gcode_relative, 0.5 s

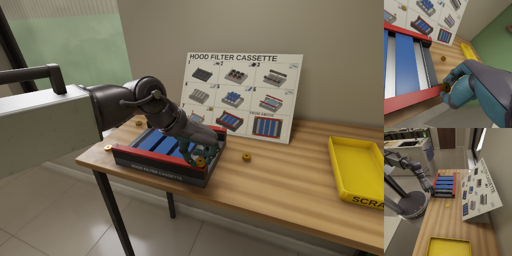R 587 -463 85, 0 0 -100, 47 -88 0, 20, tips 15 29 121, 24 65 123, 6 64 122, -8 29 70, -17 31 60. Base. Camera 171 -512 425, 85 13 -50, 12 -99 -6

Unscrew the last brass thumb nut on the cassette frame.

G91 G1 X-0.1 Y-1.1 Z-0.9 A0.5 B0.8 C60.7 S5.5
M100 (ring) 0.2 0.1 -3.3
M100 (little) -0.5 -0.3 -1.7
